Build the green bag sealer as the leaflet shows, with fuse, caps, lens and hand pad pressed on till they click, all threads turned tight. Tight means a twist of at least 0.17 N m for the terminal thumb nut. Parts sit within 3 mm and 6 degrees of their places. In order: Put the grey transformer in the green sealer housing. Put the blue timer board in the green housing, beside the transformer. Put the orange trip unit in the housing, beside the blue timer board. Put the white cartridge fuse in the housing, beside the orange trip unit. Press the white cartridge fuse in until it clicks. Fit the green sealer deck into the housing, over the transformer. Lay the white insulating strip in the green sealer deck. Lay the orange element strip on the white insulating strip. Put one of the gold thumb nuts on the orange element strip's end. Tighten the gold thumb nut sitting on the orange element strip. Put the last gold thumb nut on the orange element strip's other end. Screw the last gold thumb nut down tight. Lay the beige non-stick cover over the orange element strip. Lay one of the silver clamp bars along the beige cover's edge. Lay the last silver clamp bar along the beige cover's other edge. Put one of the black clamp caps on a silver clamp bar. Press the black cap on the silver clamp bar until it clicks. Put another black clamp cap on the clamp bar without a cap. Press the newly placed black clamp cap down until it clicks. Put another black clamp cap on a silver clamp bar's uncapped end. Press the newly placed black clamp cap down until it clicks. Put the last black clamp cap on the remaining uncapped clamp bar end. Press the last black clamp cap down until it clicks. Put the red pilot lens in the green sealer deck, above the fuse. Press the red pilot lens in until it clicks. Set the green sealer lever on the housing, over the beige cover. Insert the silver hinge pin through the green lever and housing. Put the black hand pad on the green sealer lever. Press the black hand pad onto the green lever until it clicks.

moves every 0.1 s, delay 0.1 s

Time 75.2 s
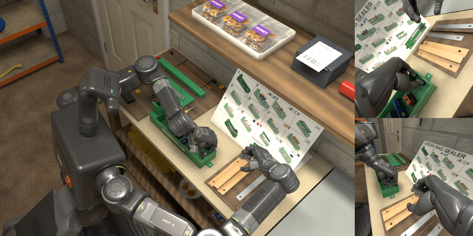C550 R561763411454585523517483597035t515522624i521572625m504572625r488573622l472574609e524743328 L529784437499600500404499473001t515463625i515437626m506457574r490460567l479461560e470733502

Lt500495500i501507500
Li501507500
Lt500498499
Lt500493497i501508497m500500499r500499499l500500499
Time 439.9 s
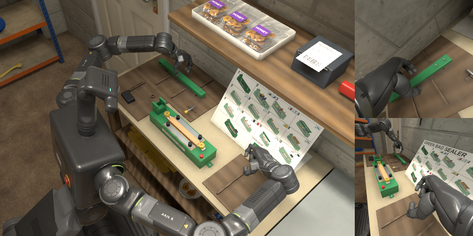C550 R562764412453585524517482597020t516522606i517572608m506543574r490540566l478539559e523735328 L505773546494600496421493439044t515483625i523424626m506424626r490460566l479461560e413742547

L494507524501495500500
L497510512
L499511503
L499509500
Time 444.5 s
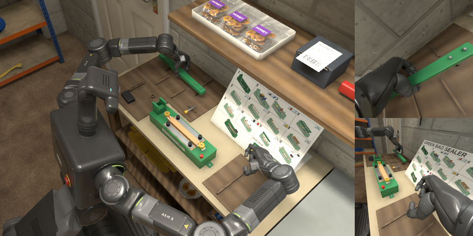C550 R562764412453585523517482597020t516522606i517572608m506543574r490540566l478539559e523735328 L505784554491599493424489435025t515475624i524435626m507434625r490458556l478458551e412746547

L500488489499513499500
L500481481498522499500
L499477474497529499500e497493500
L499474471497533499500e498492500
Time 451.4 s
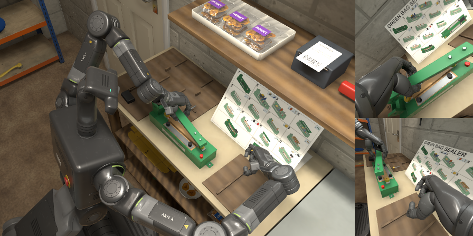C550 R562764411453585524516482597020t516522606i517572608m506543574r490540566l478539559e523735329 L504763466508600500415507448025t516475624i524435626m507434625r490457556l478458551e433685509

L498508501
L498506500500499500500
L498503500
L499500500
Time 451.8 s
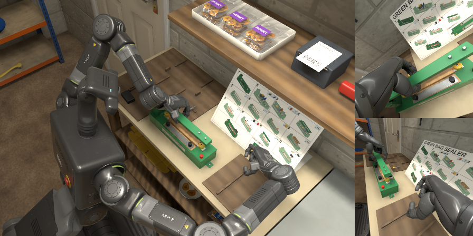C550 R562764412453585524516482597020t516522606i517572608m506543574r490540566l478539559e523735328 L504766466508600501425507434025t516475624i524435626m507435625r490457556l478458551e437686506

hold
hold
hold
hold
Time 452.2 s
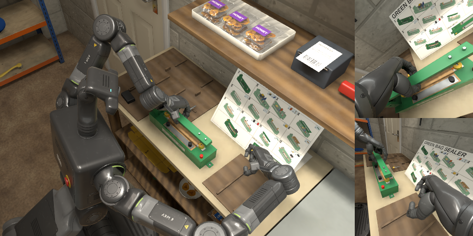C550 R562764411453585524517482597020t516522606i517572608m506543574r490540566l478539559e523735328 L504767466508600501425507434025t516475624i524435626m507435625r490457556l478458551e437686506

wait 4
L499499500
L499500500
L499502500e505505503
L499502500500501501500e507508505
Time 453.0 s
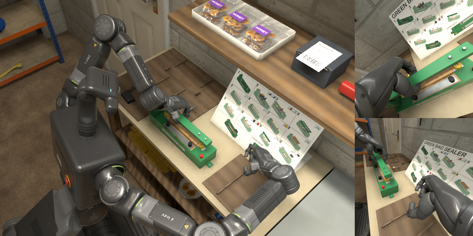C550 R562764411453585524516482597020t516522606i517572608m506543574r490540566l478539559e523735328 L504767466508600501425507434025t516475624i524435626m507435625r490457556l478458551e438686506

L499502500e508511506
L499502500e507510506
L498502499e506508504
hold
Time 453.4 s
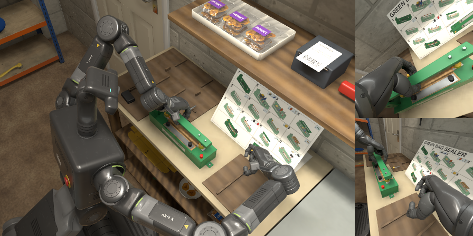C550 R562764412453585524516482597020t516522606i517572608m506543574r490540566l478539559e523735329 L504769466507600501425506434025t516475624i524435626m507435625r490457556l478458551e440690509

L497499499
L496498499
L497499499499500501500
L499500500496500505500
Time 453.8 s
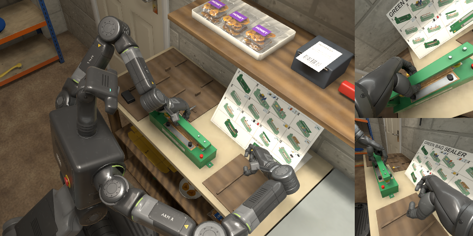C550 R562764412453585524516482597020t516522606i517572608m506543574r490540566l478539559e523735328 L504770466507600501425506434025t516475624i524435626m507434625r490457556l478458551e441691509

L501501502493500507500
L502502503493500507500
L501503503495500505500t505471490
L500503501
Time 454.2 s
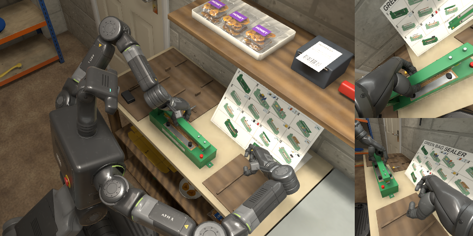C550 R562764411453585524517482597020t516522606i517572608m506543574r490540566l478539559e523735329 L504771466500600495425497434025t515475624i524435626m507434625r490457556l478458551e441693512

L499503500
L498503500
L498504500
L499504501
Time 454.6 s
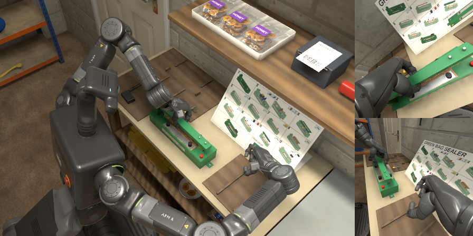C550 R562764411453585524516482597020t516522606i517572608m506543574r490540566l478539559e523735328 L504773466496600492425492435025t516475624i524435626m507434625r490457556l478458551e442695513

L499504501
L499504501
L498503500
L499501500500499500500
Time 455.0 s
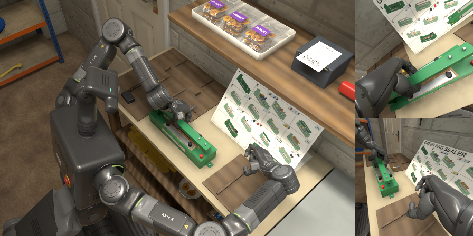C550 R562764412453585524516482597020t516522606i517572608m506543574r490540566l478539559e523735328 L504775466496600492425492435025t516475624i524435626m507434625r490457556l478458551e443696513

hold
hold
hold
L498500501499500500500
hold
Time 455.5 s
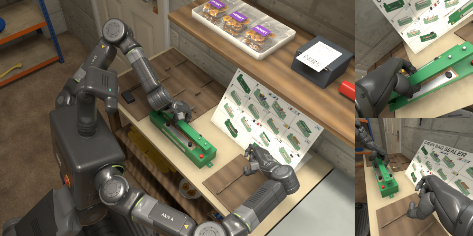C550 R562764412453585524516482597020t516522606i517572608m506543574r490540566l478539559e523735329 L504776466496600492425492434025t516475624i524435626m507434625r490457556l478458551e443696513

hold
hold
L499498500
hold
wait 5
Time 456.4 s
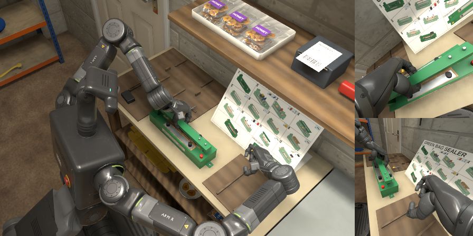C550 R562764412453585524516482597020t516522606i517572608m506543574r490540566l478539559e523735329 L504776466496600491425491434025t516475624i524435626m507434625r490457556l478458551e443697514

hold
Lt503478494i498513496m499510496
Lt501492499i500504499m499503499
Lt500501500i500499500m500499500
Lt500501500i500499500
Lt500501500i500498500m501498500
Lt500502500i500498500m500498500
Lt500505500i500493500m500495500r500501501l500501501
Lt500505500i499493500m500494500r500500503
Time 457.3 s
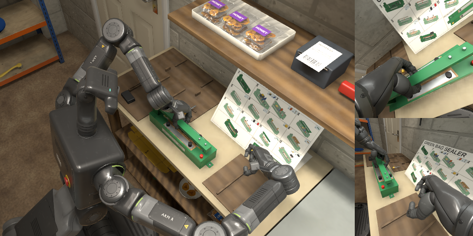C550 R562764411453585524516482597020t516522606i517572608m506543574r490540566l478539559e523735328 L504775466496600491425491434031t516478625i524432626m507432625r490457556l478458551e443696514

Lt500502500i499495499r500501504l501502505
Lr500502507l501501504
Lm499499500
L498493500t499499500r500501504l500500502
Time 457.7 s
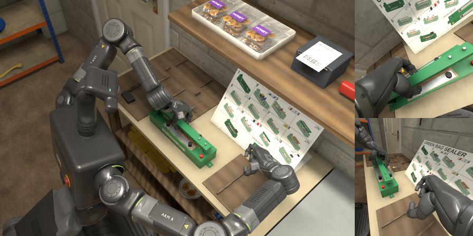C550 R562764411453585524516482597020t516522606i517572608m506543574r490540566l478539559e523735329 L504775466496600491425491434041t516481625i523426625m507426625r490459561l478461555e443696514

L498486501r500500502
L499482501r500500502l500500502
L499483500
L499489500500501500500l501500502
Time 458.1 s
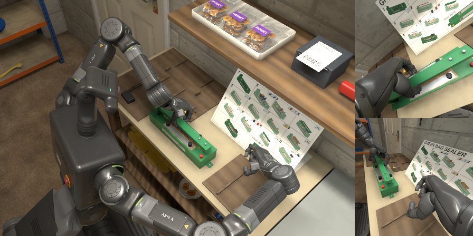C550 R562764412453585524516482597020t516522606i517572608m506543574r490540566l478539559e523735329 L504771466496600491425492434040t515481625i523425625m506425625r490460565l478461557e441695514

hold
hold
L498499500l500500501
hold
Lt500501500i500499501m500501500
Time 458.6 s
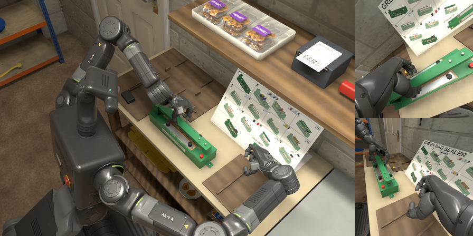C550 R562764412453585524516482597020t516522606i517572608m506543574r490540566l478539559e523735329 L504769466496600491425491435040t515481625i523425625m506425625r490460566l479461559e440694514

Lt500508501i499491502m500510495
Lt500519501i496480501m499523480
Lt500526499i494474498m500528461
Lt501524497i494479496m501519457
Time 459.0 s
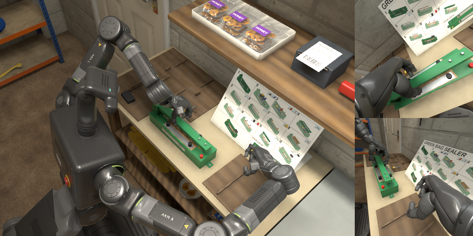C550 R562764412453585524516482597020t516522606i517572608m506543574r490540566l478539559e523735329 L504769466496600491425491435047t515489626i522415627m506437618r490460566l478461559e440694514

Li495489497
Lm500502490
Lt500502500i499499500m500500496
Lm500500498
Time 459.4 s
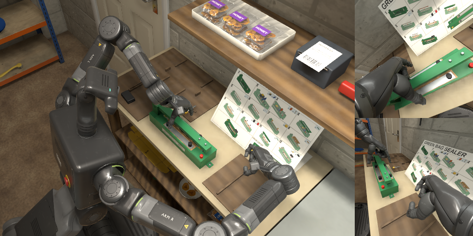C550 R562764412453585524516482597020t516522606i517572608m506543574r490540566l478539559e523735329 L504769466496600491425491435071t516512623i515395624m506456576r490460566l478461559e440694514

hold
hold
L500497503500503500500t500494502i500505502
L502495508499509499500t500489502i500511502
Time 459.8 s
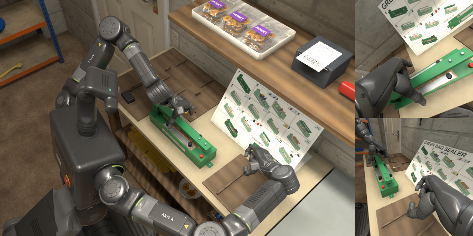C550 R562764411453585524516482597020t516522606i517572608m506543574r490540566l478539559e523735329 L504769466496600491425491435072t515512623i515395624m506456574r490460566l478461559e440694514

L505492516499519498500t500487501i500511501
L508489523498529498500t500489500i500512500e476517532
L511488528498535498500i500510500
L512490530498538498500i500512500
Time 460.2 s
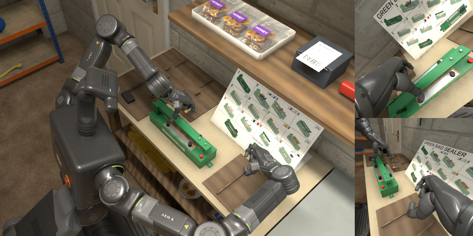C550 R562764411453585524517482597020t516522606i517572608m506543574r490540566l478539559e523735329 L506766471495599491411492455052t515500626i515408626m506456574r490460566l478461559e434698523

L511498529498538498500t500498498i500511500
L510507526498538497500t500492500i500511500
L509516523498538497500t500489500i500512500e496540520
L508521521499539497500t500489500i500505500e501540515
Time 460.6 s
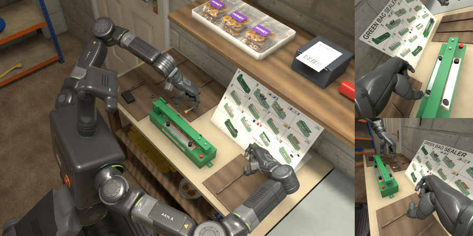C550 R562764412453585524517482597020t516522606i517572608m506543574r490540566l478539559e523735328 L511765482493599491400493506039t515494625i515422626m506456574r490460566l478461559e426712536

L507525519499539497500t500491500i500505500e507540510
L506528517498539497500t500490500
L505528514498534497500t500499499i500506499
L503526511499527498500t500489498i501514497m500500497r500500498l501500498
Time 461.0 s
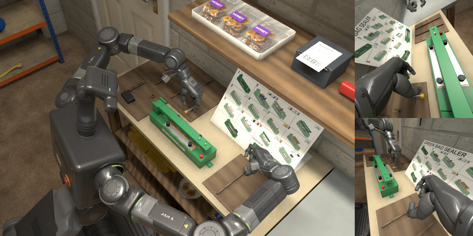C550 R562764411453585524517482597020t516522606i517572608m506543574r490540566l478539559e523735328 L515775490492599492417497556023t515481625i516430626m506456574r490460566l478461559e428728540

L501522507500517498500t500497500i499500500m499500500r500500501l501500500
L500517503500508499500t500492499i500505499m500500499r500500499
L499511501t500501501i499493501m500500502r500500501
L499506500
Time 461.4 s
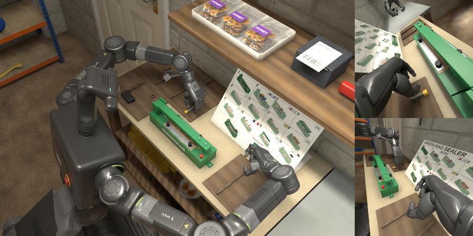C550 R562764412453585524517482597020t516522606i517572608m506543574r490540566l478539559e523735328 L516784493492599493434500575013t515475624i516436625m506456573r490460566l479461559e432738540

Lm500500501
hold
hold
L493500506500501500500
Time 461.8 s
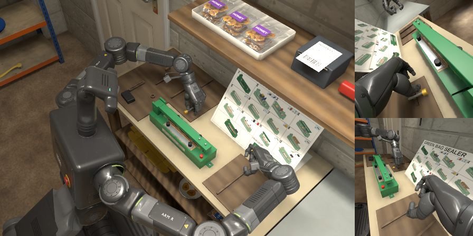C550 R562764411453585524516482597020t516522606i517572608m506543574r490540566l478539559e523735328 L516787493492599493435500576016t515475625i515432625m506456574r490460566l479461559e432739540

L488502511500502500500e490500505
L483504515500502500500e486501507
L484506515500502499500e487502506
L488511511e491507504
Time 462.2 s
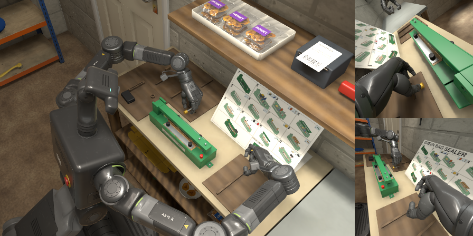C550 R562765412453585523516482597020t516522606i517572608m506543574r490540566l478539559e523735328 L513788497492599493436500577016t515475625i515431625m506456574r490460566l479461559e429739542

L494517504500501500500
L498518501
L500512500
L499506500
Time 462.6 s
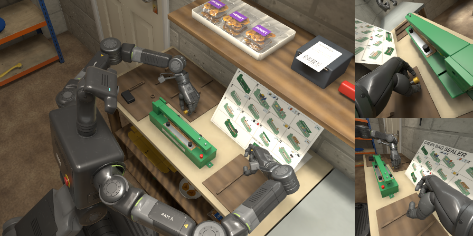C550 R562764412453585524516482597020t516522606i517572608m506543574r490540566l478539559e523735328 L510794500492599493437500578016t515475625i515431625m506456574r490460566l479461559e426742543

hold
hold
Lt500496500i500502500
Lt500494500i500504500
L499502500t500494500
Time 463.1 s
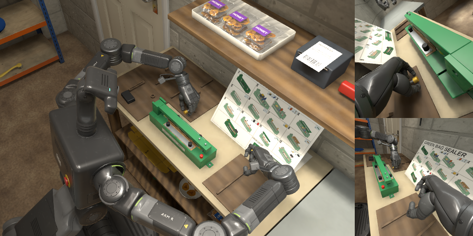C550 R562764411453585524516482597020t516522606i517572608m506543574r490540566l478539559e523735328 L510795500492599494437500578016t515475625i515432625m506456574r490460566l479461559e426743543

L499502500t500493499i500504500
Lt500492499i500504500
Li500504500
Li500504500
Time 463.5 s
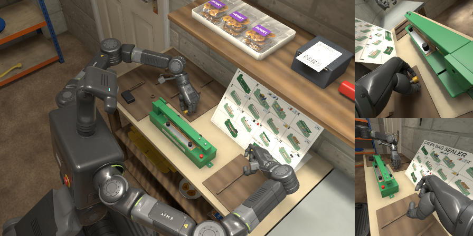C550 R562764412453585524516482597020t516522606i517572608m506543574r490540566l478539559e523735329 L510795500492599494437500578012t515474625i515436625m506457574r490460566l479461559e426743543

Lt500493499i500505500
Lt500493499i501505500
Lt500497499i500501499
Lt500491497i501507497m500500499r500500499l500500499
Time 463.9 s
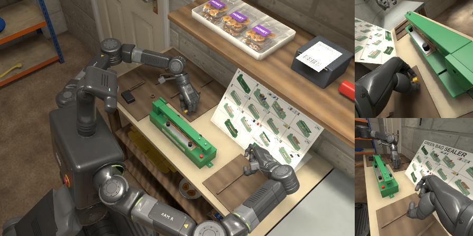C550 R562764412453585524516482597020t516522606i517572608m506543574r490540566l478539559e523735329 L510795500492599494437500578006t515470625i516440626m506457574r490460566l479461559e426743543

Lt501485495i502513495m500500497r500500497l500500497
Lt502481494i503516494
Lm500500497r500500497
Lm500500497r500500497l501499498
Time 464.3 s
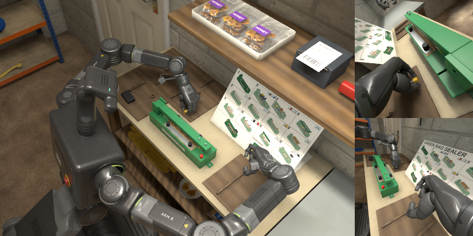C550 R562764412453585524516482597020t516522606i517572608m506543574r490540566l478539559e523735328 L510795500492599494437500578005t515469624i516442625m506456573r490460564l479461557e426743543

Li502514495m500500497l501499498
Lm500500497r500500497l501499498
Lm500500497r500500497l500500498
L499496499
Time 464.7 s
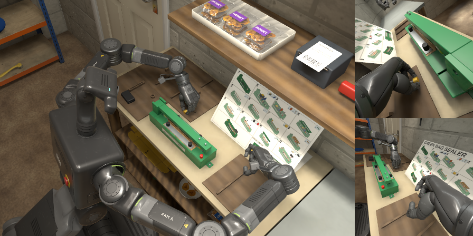C550 R562764412453585524516482597020t516522606i517572608m506543574r490540566l478539559e523735328 L510795500492599494437500578005t515469624i516442625m506456569r490460561l479460555e426743543

L499486499m500500497r500499497l500500498
L499472499
L497458499m500500497l500499498e500480499
L491452496e495477500
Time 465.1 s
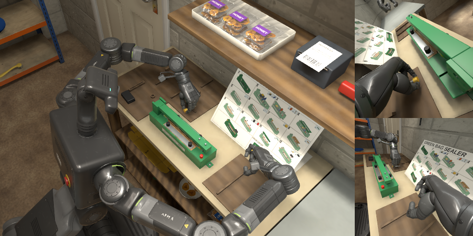C550 R562764412453585524517482597020t516522606i517572608m506543574r490540566l478539559e523735328 L510790500492599494437500578005t515469624i516442625m506456565r490459557l479460552e426741543

L481453492500499499500m500499498r499499499l500499499e488477502
L468459485501498499500
L453465478501498499500
L443473472501498499500r500498499
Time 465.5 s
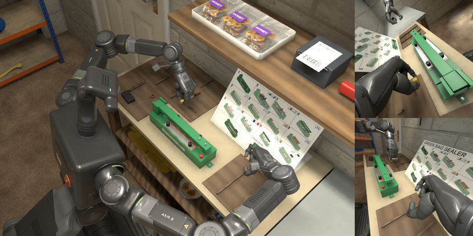C550 R562764411453585524517482597020t516522606i517572608m506543574r490540566l478539559e523735328 L504772496493600494436500577005t515469624i516442625m507455563r490458556l478458551e421732544

L439482471500497499500e457491506
L437491470500497500500e455494505
L437499469500497500500e457498503
L444508472500497500500e463504502
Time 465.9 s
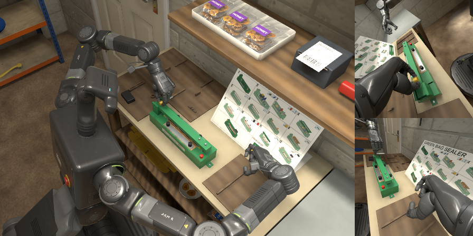C550 R562764412453585524516482597020t516522606i517572608m506543574r490540566l478539559e523735328 L480765485495600495433500575005t515469624i516442625m507455563r490457555l478458551e403728547

L455517478500498500500e470507501
L469521485500499500500
L482521492500499500500
L494515499
